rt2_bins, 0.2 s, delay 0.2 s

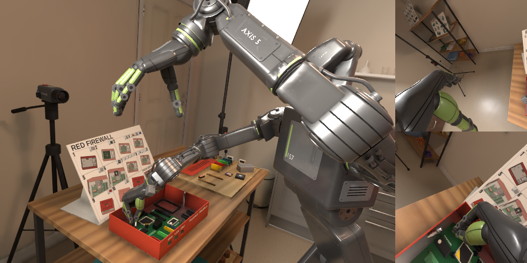R 596 -135 51, -1 0 -100, 91 -41 -1, 0, tips 14 41 125, 23 47 125, 6 50 125, -10 41 62, -21 40 55. L 578 121 479, 0 0 -100, -100 0 0, 96, tips 15 12 123, 21 -106 124, 4 -106 125, -13 -107 122, -28 -104 102. Base. Camera 610 605 568, -26 -93 -25, -97 24 11

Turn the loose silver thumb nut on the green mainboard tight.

0 128 127 128 128 127 195 255 128 126 128 128 129 128 128 129 128 128 127 129 128 128 130 128 128 128 128 128 128 0 128 128 128 128 128 128 128 128 128 128 128 128 128 128 128 128 128 128
